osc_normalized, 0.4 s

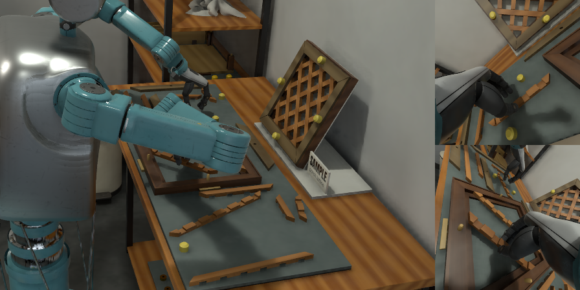R 408 0 55, 0 0 -100, 77 64 0, 11, tips 15 33 124, 21 58 126, 5 59 126. L 567 305 57, 0 0 -100, -100 -5 0, 26, tips 15 -27 124, 21 -67 126, 4 -68 125. Base. Camera -177 -1454 965, 38 79 -48, 92 -39 8

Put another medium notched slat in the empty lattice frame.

[-0.001, -0.004, -0.078, 0.001, -0.001, -0.021, 1.00, 0.000, 0.000, 0.000, 0.000, 0.000, 0.000, 0.000, 0.000, 0.000, -0.005, -0.001, -0.144, 0.000, 0.000, 0.000, 0.49, 0.000, -0.006, 0.000, 0.000, 0.012, 0.000, 0.000, 0.010, 0.000, 0.000, 0.000, 0.000]
